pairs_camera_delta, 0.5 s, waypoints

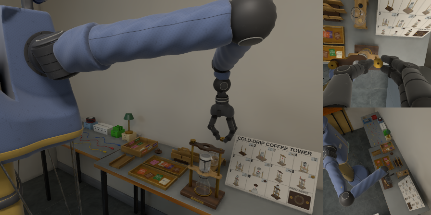R 298 145 1033, 9 95 31, 83 10 -55, 17, tips 0 -21 176, 15 19 178, -15 20 178. Base. Camera 735, 2 -97 -25

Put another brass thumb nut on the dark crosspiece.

position x=-12 y=+20 z=-32 rotation rx=-4.3 ry=-14.5 rz=+1.5 grip=-15 thumb thumb_x=+0 thumb_y=+6 thumb_z=-2 index index_x=+0 index_y=-6 index_z=-2 middle middle_x=+0 middle_y=-4 middle_z=-2 | base forward=+0 left=+1 turn_left=+0.0
